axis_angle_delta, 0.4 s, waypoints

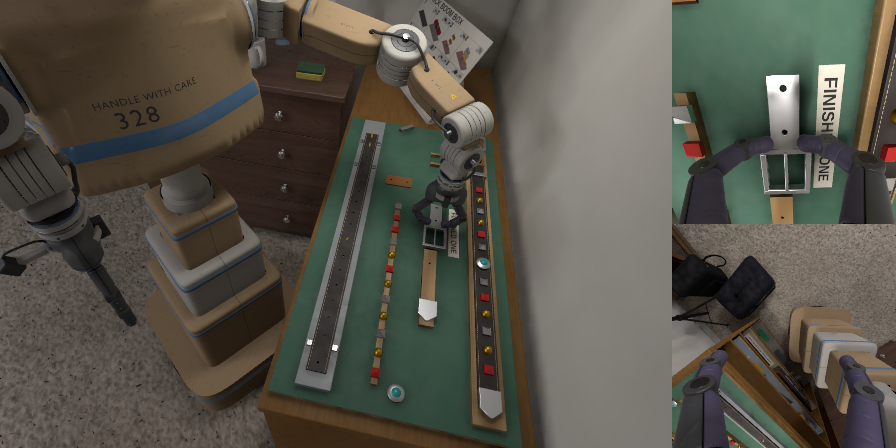R 308 -236 214, 0 1 -100, -100 1 0, 126, tips 0 -74 146, 0 74 147. L 474 436 21, 0 0 -100, 79 61 0, 23, tips 0 21 129, 0 -18 130. Base. Camera 772 -194 757, -47 45 -76, 65 76 4

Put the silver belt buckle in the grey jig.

right position: 0.0 0.0 0.0; index: 0.0 0.0 0.0
left position: 0.0 0.0 2.9; gripper: 0.8; thumb: 0.0 -0.2 -0.1; index: 0.0 0.3 -0.1
base: 0.0 0.0 0.0
